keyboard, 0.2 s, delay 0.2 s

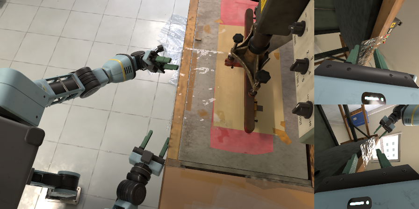R -16 926 321, 41 13 90, -91 -1 41, 56. L 38 950 646, 70 -53 -48, -56 -82 9, 44. Camera 1599, -2 90 44, 100 2 0

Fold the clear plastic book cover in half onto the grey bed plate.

L> s1
